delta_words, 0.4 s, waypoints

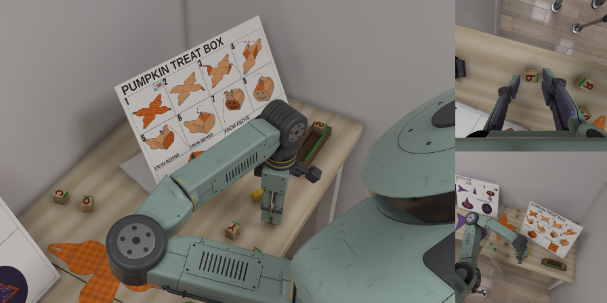R 99 972 845, -1 100 3, -29 2 -96, 42. Base. Camera 1021, 0 69 72, 100 0 0

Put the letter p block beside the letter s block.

R down 16 tipnear 2 tipright 1 close 17 B500500500
